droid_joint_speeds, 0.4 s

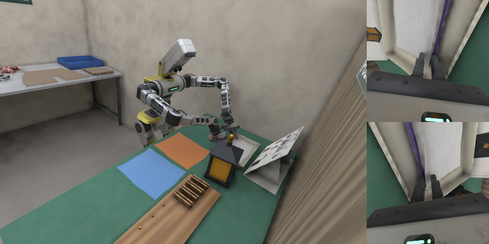R joints 81 9 -99 77 -131 67 -11, 583 9 853, 58 2 -82, 82 2 58, 15. L joints 100 39 -126 95 -125 45 -12, 580 215 853, 58 1 -82, -82 -1 -58, 16. Torso joints 383. Base. Camera 915 -967 1596, -50 71 -50, 77 63 13

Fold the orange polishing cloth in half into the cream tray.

[0.09, 0.03, 0.07, 0.12, 0.19, 0.16, -0.06, 0.86, 0.16, 0.07, 0.01, 0.13, 0.27, 0.12, -0.18, 0.85, 0.000, 0.000, 0.000, 0.000]
